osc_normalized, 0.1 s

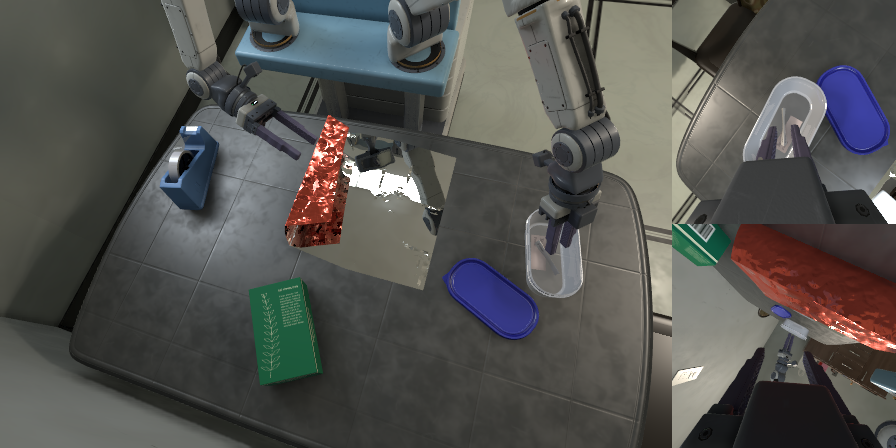R 620 32 159, 28 91 -30, -89 13 -44, 56. L 671 549 82, 23 21 -95, 67 -75 -1, 20. Camera 1007 332 830, -33 -24 -91, -31 94 -14

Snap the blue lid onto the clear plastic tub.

[0.048, 0.126, -0.016, -0.070, -0.050, 0.007, -0.25, 0.052, -0.007, 0.011, -0.032, -0.029, 0.119, 0.61]
